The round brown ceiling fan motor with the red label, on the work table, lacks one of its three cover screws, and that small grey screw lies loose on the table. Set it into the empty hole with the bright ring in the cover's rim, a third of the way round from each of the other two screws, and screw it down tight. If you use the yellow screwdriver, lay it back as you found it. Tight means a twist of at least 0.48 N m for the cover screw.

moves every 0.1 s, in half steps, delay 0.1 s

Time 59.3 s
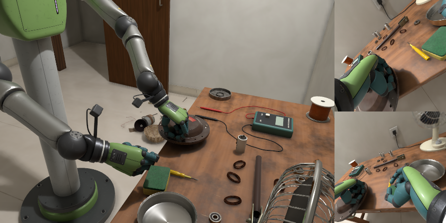C530 R495623407554550568579497439005t518533607i518561608m506544574r490540566l478539559e382575431 L514638444508600496414509551000t518466606i519446608m507456574r490460565l479461559e464563534

L499500498501568502500t500497499r500500498e526492532
L500500500498544501500t500499500i500501500m500500501r500500501l500500501e516492518
L500500500498512501500t500501500i499500500m500500502r500500502
L498502501500476500500t500502501i500499500
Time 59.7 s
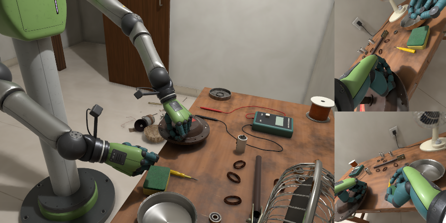C530 R495623407554550568579497439005t518533607i518561608m506544574r490540566l478539559e382575431 L514638443505600494440508579000t518465606i519445608m507456572r491460564l479461558e470562541

L498502501500448500500t500503501i500498500
L498500501498434501500t500504500i500497500
L500500500498430499500t499499500i499500500m499500501r499500501l500500501
L498500499499430498500t499495500i499500500
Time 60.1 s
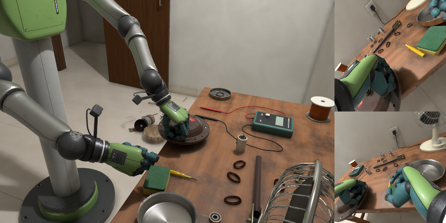C530 R495623407554550568579497439005t518533607i518561608m506544574r490540566l478539559e382575431 L514638444507600495414508550004t518468606i519443608m507456573r491460565l479461559e466563538

L498500499502434499500t500495500r500500501
L498500499502456499500t500498500
L498500501502480499500t501499499i501503499r500500499
Lt501498498i501504498m500500498r500500498l501500498
